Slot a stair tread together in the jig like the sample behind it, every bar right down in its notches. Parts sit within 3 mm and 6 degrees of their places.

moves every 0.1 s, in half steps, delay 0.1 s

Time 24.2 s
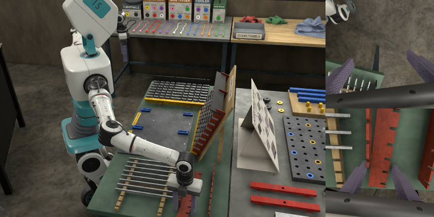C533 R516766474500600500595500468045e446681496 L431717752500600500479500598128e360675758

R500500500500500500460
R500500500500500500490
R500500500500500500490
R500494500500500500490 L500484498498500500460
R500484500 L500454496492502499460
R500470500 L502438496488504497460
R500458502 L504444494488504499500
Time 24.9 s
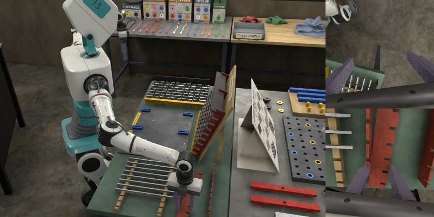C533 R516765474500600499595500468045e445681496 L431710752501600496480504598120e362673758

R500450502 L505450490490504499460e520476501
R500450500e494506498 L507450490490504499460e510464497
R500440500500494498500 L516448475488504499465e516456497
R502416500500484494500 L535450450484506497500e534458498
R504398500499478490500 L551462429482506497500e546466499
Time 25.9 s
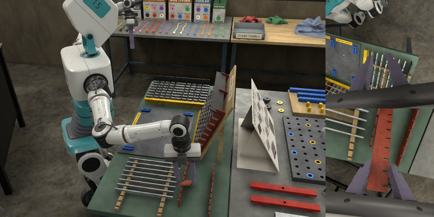C533 R517723474510599499599490492045e442681495 L450692726503595468490533594034e379658757

R505410542501476488500 L565498414480506497500
R503434572501476488500 L565498414478506497500
R502458594503474488500e480496495 L563498416478506497500e559492484
R501480606505474490500e469490492 L563498416478506497500e561492480
R499494610503476490500e465486492 L563496414478506497500e565498478
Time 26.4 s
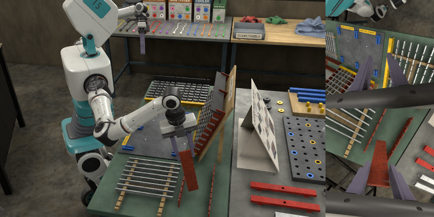C533 R517702491521598503596479519045e441679495 L469691700501585448497552585034e401654752

R501498610503476490500e474488496 L563496414480506497500e569504476
R501496612505476492500 L561500418480506499500e568508472
R501498612507476491500 L559502422480506499500e564512470
R501498614507474490500 L548508435484504499500e550516475
R499496614507474490500 L531512454488502499500e537522484
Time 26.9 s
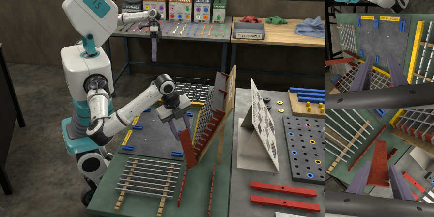C533 R517702518527596511588471537045e438678494 L485691679497575434502566575034e416655746

R497496614507474491500 L517512477492502499500e522522493
R499496614507476491500 L508506493
R502496618511474489500
R506494620515474485490
R499502606511476489465
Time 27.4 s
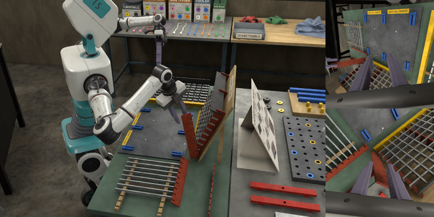C533 R517701549531593522574463556035e445677496 L490693672496571429503571571034e422659743

R500504564508486495500
R501502520 L500500500
hold
R500500500500500500500
hold
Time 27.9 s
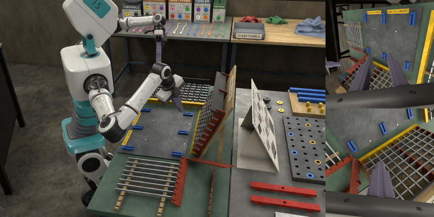C533 R516701563532590530566456561000e449677497 L489693672496571430503571571034e422659743

hold
hold
hold
R514518473496500504540
R529538446493502509540
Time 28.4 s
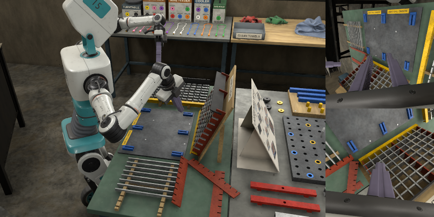C533 R516701564532590529566457561000e449677497 L489693672497571430503571571034e422659743

R538550429491502513540
R543554421489502513540
R545558417487502513531
R545560415487502513500
R547562417489502513500
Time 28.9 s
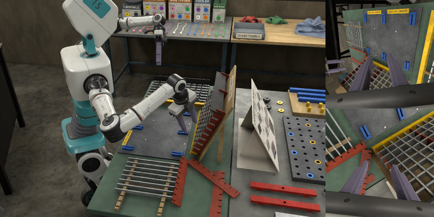C533 R528716542520596520571472564059e451677498 L489693672497571430503571571034e422659743

R547564421489502513500
R547568427487502513500
R548572431487502513500
R548578441487502513500
R549584451487502513500
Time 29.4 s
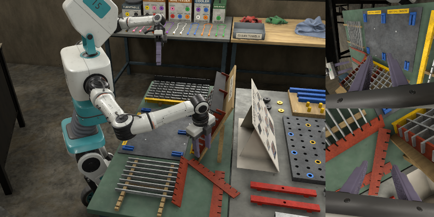C533 R540733524509599511575487565059e461678502 L489693672497571430503571571034e422659743

R548588471487502513500
R544586491489502511500e565518552
R532570504492502507500
R522546507
R510524505498500500500
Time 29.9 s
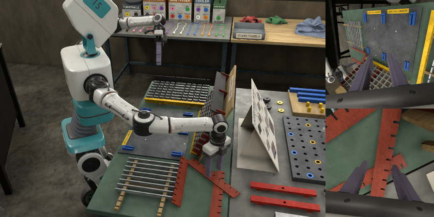C533 R551757517496600501577502564059e479684516 L490693672497571430503570571034e422659743

hold
R502500502
hold
R500502500500500498500
R500514500498500496500
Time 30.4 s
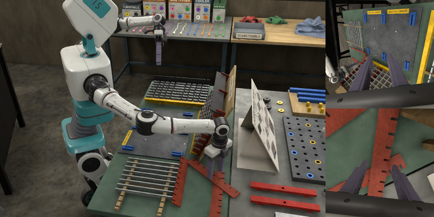C533 R552759518497600501577502564059e480685517 L489693672497571430503571571034e422659743

R500524500498500494500
R500524502500500494500
R500520500
R502516500
R502514500
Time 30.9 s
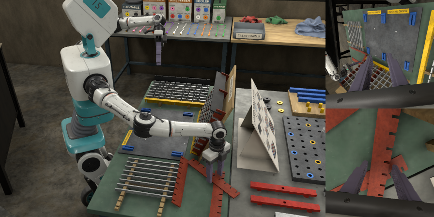C533 R552764518501600500577500564059e478686515 L489693672496571430503571571034e422659743

R500508500
hold
hold
R500500500500502500460
R500500500500502500460
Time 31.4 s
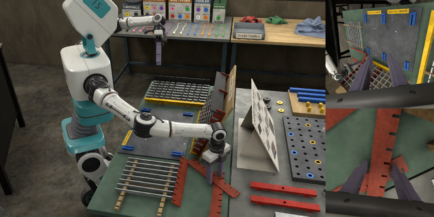C533 R552766518501600500577500564059e478687515 L489693672496571430503571571034e422659743

R500500500500500500460
hold
hold
R500500500500500500490
R500498498500500500490 L498500500
R494488494500500500490 L482500501
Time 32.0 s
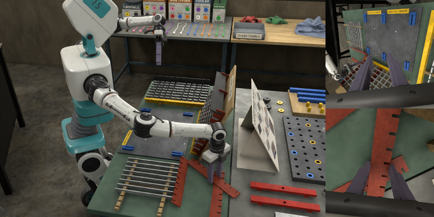C533 R552766518501600500577500564045e478687515 L489693672496571430503571571034e422659743

R487474489 L466500502
R485450487 L462498502
R481428485 L470498502
R471416484 L484500501
R459410487
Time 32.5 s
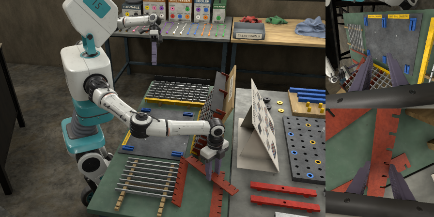C533 R549756515501600499577500564045e474683511 L482693672497571430503570571034e416659747

R442416502502498500500
R427428519504494498500
R418442529508490493500
R414450538509488491500
R413456544512486493500
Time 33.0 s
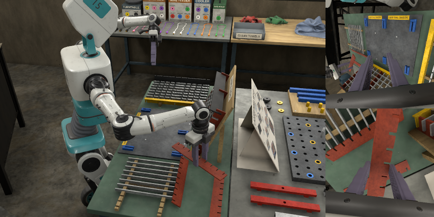C533 R530735517505600502573494568045e451677498 L482693672496571430503571571034e416660747

R415460548512484493500e418496475
R417462555511484491500e425502483
R422462565512484493500
R433464577514484493500
R443466586514484493500
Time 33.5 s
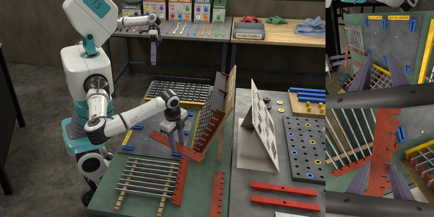C533 R509725530512599512563483576045e434676494 L482693672496571430503571571034e416660747

R452468593514486493500
R460470601514484493500e504510500
R471474606514484493500e526510502
R481478609514484493500
R487480611514484495500
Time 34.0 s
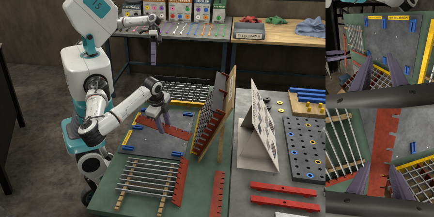C533 R497717555517596524550471581045e431678493 L482693672496571430503571571034e416660747

R493480611516484495500
R497482612516484495500
R499482612516484495500
R499482612514484495500
R499482612514484495500
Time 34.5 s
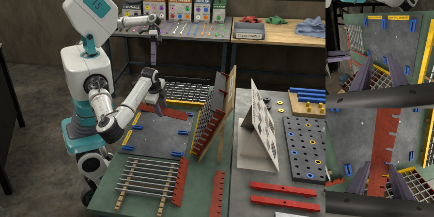C533 R495713588518590539535457583045e454677499 L482693672496571430503570571034e416659747

R497484612516484495500
R497482610516484495500
R499480610516484495500e578494555
R499480612516486497500e574490557
R499482610516486497500
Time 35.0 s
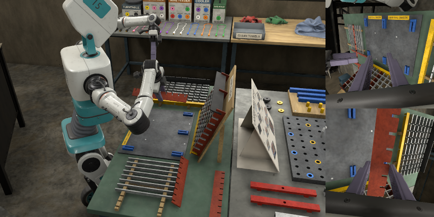C533 R494709618515584552521446581045e477675514 L482693672496571430503570571034e416659747

R497482610516484497500
R497482610516484497500
R497482608516486499500
R497482604516486499500e545504575
R498484596514486499500e537502570
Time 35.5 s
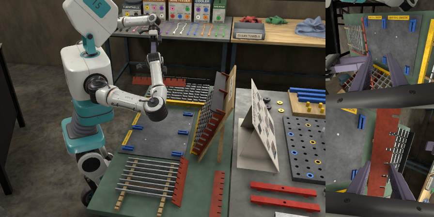C533 R493705645509577563510436576045e490676530 L482693672496571430503570571034e416659747

R499486576512490499500e526502554
R499488552510494499500e514500535
R500490526
R501494508
hold
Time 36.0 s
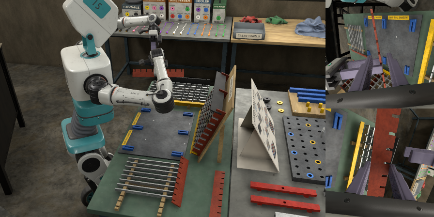C533 R492703663504571570503430571045e497676544 L482693672496571430503571571034e416660747

hold
L499518482496498500500
L496534466494496502500
L498534464e504506500
L498528468
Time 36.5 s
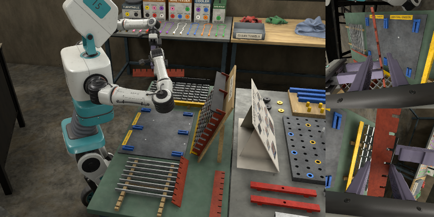C533 R492703663504571570503430571045e497676544 L482698667497569428501572569034e416662748

L498524472
L498526474
L498524476
L499520478
L499512486
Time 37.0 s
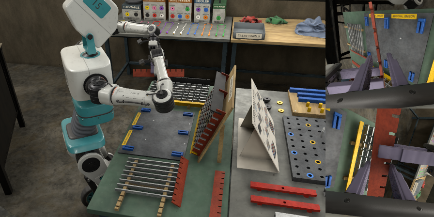C533 R492703663504571570503430571045e497676544 L481705660497569428502572569034e419664747

hold
hold
L498498500500500500466
hold
hold
L500500500
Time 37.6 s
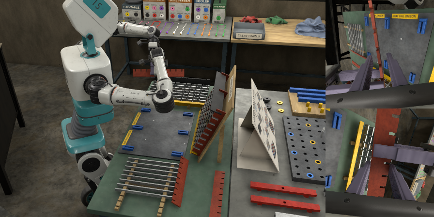C533 R492703663504571570503430571045e497676544 L481705659497569428501572569013e419664747

hold
R500498500502500500500
hold
hold
R500500500500500500514
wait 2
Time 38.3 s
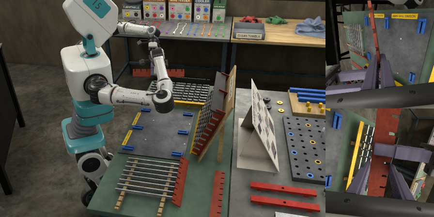C533 R492703663504571570503430571045e497676544 L481705659497569428501572569005e419664747

hold
R500498496
R497480478
R497462458 L502500500502500498500
R500454434498504500500 L506524498512504497500
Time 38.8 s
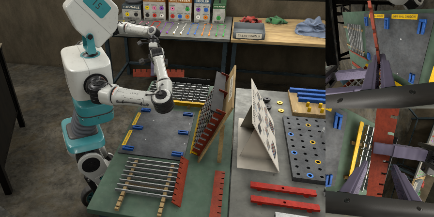C533 R492698658504571570503430571059e495674540 L481706659497570428501572570005e419664746

R501458416496510500500 L510552495522506497500
R506482401492518501500 L514568493528506496500e536484470
R511508395488526503500 L516572493532506496500e540480463
R513522393486528503500 L516574495534508496500e541484459
R515528393486528503500 L518574495532508494500e543490455
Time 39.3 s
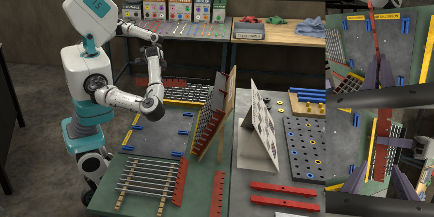C533 R495695632516576563517435574059e482672520 L485725657494586450508550586005e430660737

R513528395486528505500 L518572495532508494500e541488451
R513528395488528507500 L518572495532506494500e541488447
R513528393488528507500 L518572495534506494500
R511528393486526505500 L518570495534508492500
R513528393486526505500 L516570497532508492500
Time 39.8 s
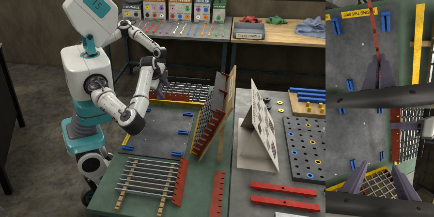C533 R498702605526583550538444573059e466675506 L489744656495597477515524596005e440659725

R513528393488528507500 L514566499530508492500
R511528393491528509500 L510554499524506492500e527502446
R509528393489528509500 L508538499518504495500
R509528395489528509500e437508482 L504516502
R511526395491528509500e439510488 L500502502502502498500
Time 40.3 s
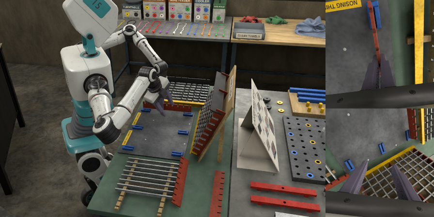C533 R502711573531590532562456564059e440678495 L492759656499600500521500598005e449661709

R511526393491528509500e443506492 L500496500
R511528393491528511500
R517528395491528511500
R523528398493528510500
R530530402493528510500
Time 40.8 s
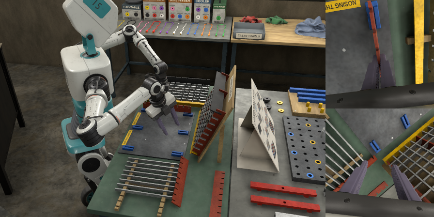C533 R506718546529594519580466550059e428678493 L492759656500600500522500598005e449661709

R536530403493528510500e508498499
R544532407493528510500e528500502
R553532414495528510500
R563532422495528510500
R572532429495528510500
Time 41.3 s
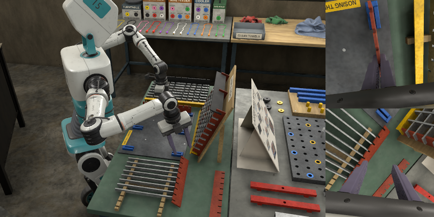C533 R518726521521597507593478528059e432677493 L492759656500600500522500598005e449661709

R578532441497530510500
R585532450497530510500
R589532454497528510500
R587536458499526510500
R578548463499526510500
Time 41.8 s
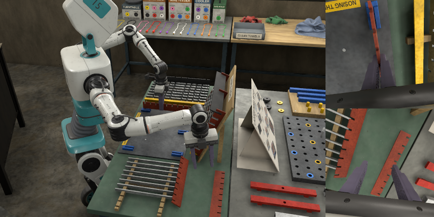C533 R542737504509600501600491500059e461679503 L492759656500600500522500598005e449661709

R566562470499528510500
R549576479499526510500
R531584488501524508500
R518572495500514504500
R510550501
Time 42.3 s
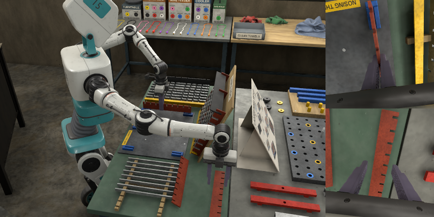C533 R553757498499600501598501478059e481685519 L492759656500600500522500598005e449661709

R504526502498500498500
hold
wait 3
R500500500
L500496500
L500494500
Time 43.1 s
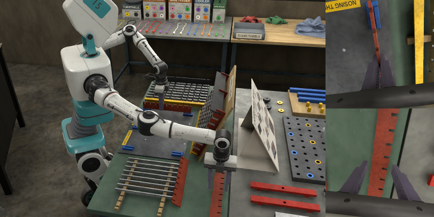C533 R553760499500600500598500478059e481686519 L492759656500600500522500598005e449661709

hold
hold
hold
L502498500499500492500
L504500500497498488500
L502508500497498492500
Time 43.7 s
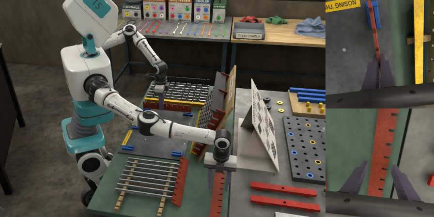C533 R553760498500600500598500478059e481686519 L492759656503600500521500598005e448659710

L500516500
L496516500
L494508500
L496508500502500504500
L498510500503500508500
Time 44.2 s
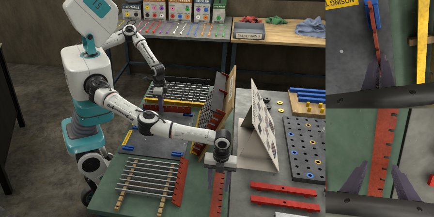C533 R553760499500600500598500478059e481686519 L492763656505600499521500598005e449662709

L498508500500500506500
hold
hold
hold
R500516500
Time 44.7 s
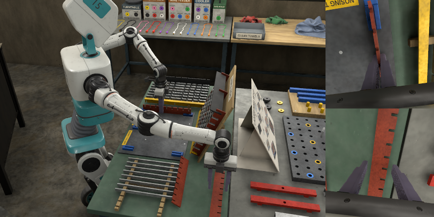C533 R553760498500600500598500478059e481686519 L492764656500600500521500598005e450663709

R500530500500502500500
R500532500
R500524502
R500512500
hold
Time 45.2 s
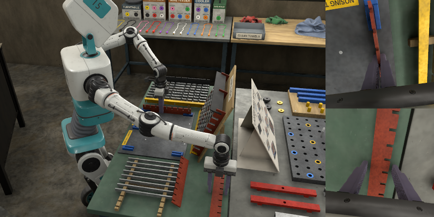C533 R553766499500600500597500477059e482689520 L492764656500600500521500598005e450663709

hold
R498498500500500500460 L498500500500500500515
R498498500500500500460
R500500500500500500460
hold
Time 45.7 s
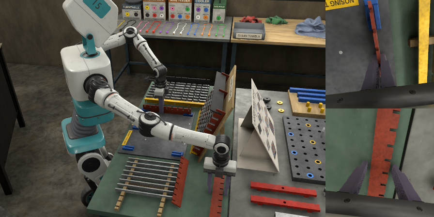C533 R553767499500600500597500477045e482689520 L492764656500600500521500598005e450663709

R500500500500500500460
R500500500500500500490
R500498500500500500490 L502496500
R498488500500500500490 L502480500
R496474500 L500462500e492472503
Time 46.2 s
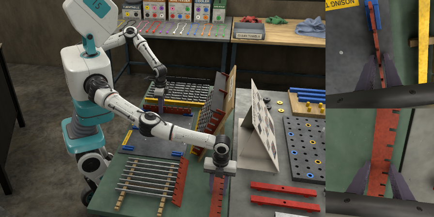C533 R553766499500600500597500477045e482689520 L492762656500600500521500598020e449663709

R488448499 L498444500
R478426497500498498500 L498430500498500500514
R466412502500490494500 L500422498490498503500
R455410513499480492500 L498416496482496503500e476474534
R442416530499474490500 L498408494476494506500e473478540
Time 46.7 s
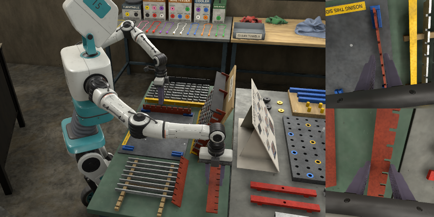C533 R546747499504600499599496485045e468681507 L492743655499600493519507598020e444654714

R433426544499472488500 L497402492472494506500e471482542
R429436555501472488500 L497400492470494506500e473488540
R428444559501472490500 L499398492470494506500e474490534
R428450563501472490500e422492475 L499396492472494506500e476490528
R428452567503472488500e425498481 L500396494472494504500e480492525
